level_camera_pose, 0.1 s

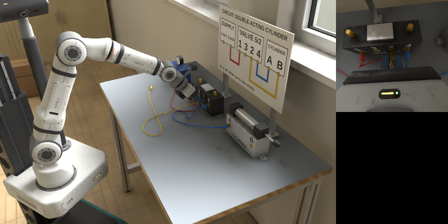R 94 710 1192, 59 77 25, 39 0 -92, 11. Base. Camera 765, -3 54 84, 100 6 0
R524677548559577525539500408011 B500500500

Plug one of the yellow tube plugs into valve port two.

R523677548559577525539500408030
